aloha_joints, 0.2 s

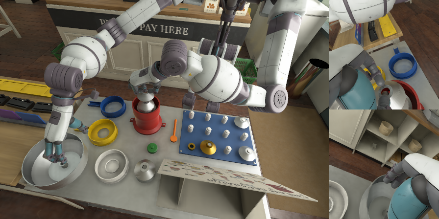R joints 69 44 -39 81 -135 65 -160, 875 -382 157, 0 0 -100, 100 3 0, 107, tips 21 -6 153, 30 121 154, 6 121 155. L joints 71 9 -54 102 59 -83 3, 578 -227 219, -17 -4 -98, -33 94 2, 11, tips 25 -36 133, 27 -78 136, 9 -55 79. Torso joints 486. Camera 1017 26 712, -60 -22 -77, -37 93 3
[1.235, 0.160, -0.949, 1.787, 1.029, -1.447, 0.060, 0.09, 0.025, -0.036, 0.133, 0.027, -0.078, 0.136, 0.009, -0.055, 0.079, 1.203, 0.771, -0.685, 1.414, -2.348, 1.141, -2.794, 0.90, 0.021, -0.006, 0.153, 0.030, 0.121, 0.154, 0.006, 0.121, 0.155, 0.486]

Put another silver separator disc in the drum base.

[1.229, 0.163, -0.950, 1.787, 1.024, -1.438, 0.055, 0.00, 0.025, -0.041, 0.131, 0.027, -0.072, 0.133, 0.009, -0.055, 0.079, 1.203, 0.771, -0.685, 1.413, -2.347, 1.140, -2.795, 0.90, 0.021, -0.006, 0.153, 0.030, 0.121, 0.154, 0.006, 0.121, 0.155, 0.486]
